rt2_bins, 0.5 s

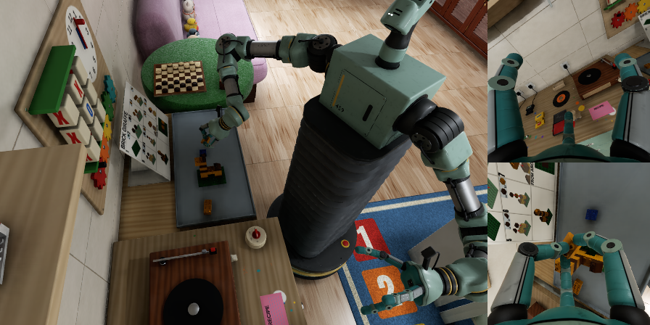R 433 -417 195, 34 -47 -81, -48 65 -58, 17, tips 0 -8 139, 20 4 144, -21 5 144. L 449 379 449, 84 -53 -7, -53 -85 3, 142, tips 0 82 147, 71 -41 147, -71 -41 147. Base. Camera 802 335 1138, -36 -47 -80, -82 57 3

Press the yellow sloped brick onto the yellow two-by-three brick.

0 164 151 124 131 130 197 251 128 127 128 128 128 128 128 128 128 128 128 128 128 128 128 0 128 128 128 128 128 128 128 128 128 128 128 128
